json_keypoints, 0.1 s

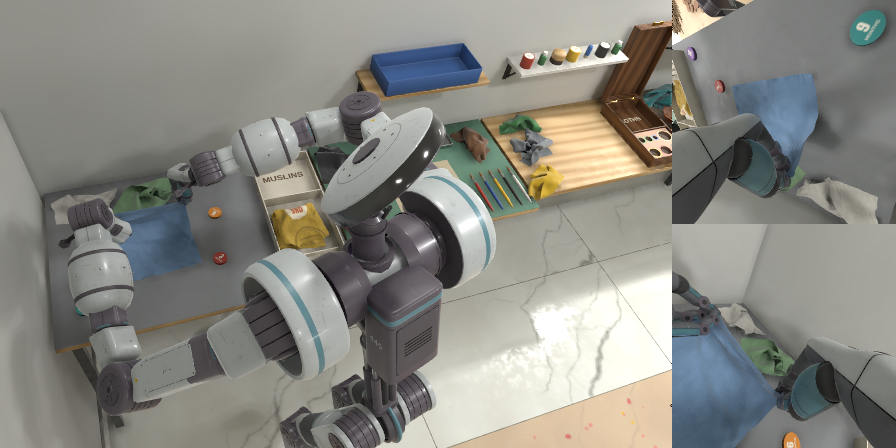R 747 102 131, 0 1 -100, 99 12 0, 0, tips 21 53 152, 31 65 156, 6 55 152. L 794 330 125, 87 -4 -48, 42 56 71, 0, tips 18 -51 153, 30 -61 154, 6 -59 153. Base. Camera -381 511 1531, 45 -42 -78, -58 -81 10
{"right": {"points": [746.6, 101.4, 250.6, 737.1, 101.1, 130.6, 756.9, 103.5, 130.7], "thumb": [21.0, 53.2, 152.4], "index": [30.5, 65.1, 155.7], "middle": [5.7, 54.6, 151.5]}, "left": {"points": [689.2, 334.6, 183.1, 798.2, 335.6, 132.0, 789.8, 324.3, 117.8], "thumb": [18.4, -50.6, 152.9], "index": [30.1, -61.2, 154.5], "middle": [6.2, -58.5, 153.2]}, "base": [0.0, 0.0, 0.000]}

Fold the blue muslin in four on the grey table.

{"right": {"points": [769.3, 93.8, 236.6, 760.4, 93.1, 116.5, 780.2, 95.6, 116.7], "thumb": [25.1, 80.6, 139.8], "index": [28.6, 40.4, 145.1], "middle": [6.8, 50.6, 149.0]}, "left": {"points": [712.6, 330.3, 168.9, 821.7, 332.2, 118.1, 813.4, 321.0, 103.8], "thumb": [25.6, -82.2, 138.3], "index": [28.2, -39.2, 144.4], "middle": [6.9, -50.2, 148.4]}, "base": [-0.1, 0.1, 0.000]}
